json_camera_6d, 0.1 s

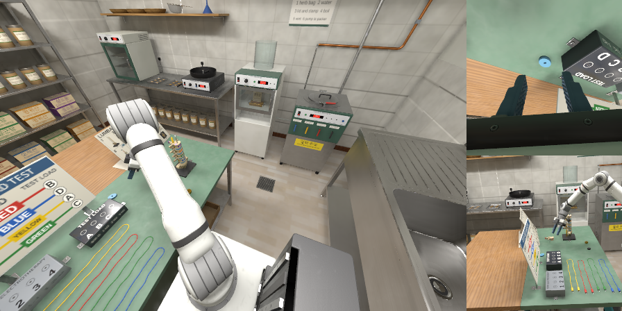R -541 94 822, -52 74 43, 33 64 -70, 43. Base. Head -68 43. Camera 777, 0 -74 -68
{"arm": {"position": [-0.541, 0.094, 0.822], "rotation": [0.787, 0.226, 0.574, 0.325, 0.639, -0.697], "gripper": 0.043}, "base": [0.000, 0.000, 0.000], "head": [-1.184, 0.743]}

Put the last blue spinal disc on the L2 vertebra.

{"arm": {"position": [-0.591, 0.125, 0.835], "rotation": [0.740, 0.163, 0.652, 0.446, 0.607, -0.658], "gripper": 0.043}, "base": [0.000, 0.000, 0.000], "head": [-1.183, 0.743]}
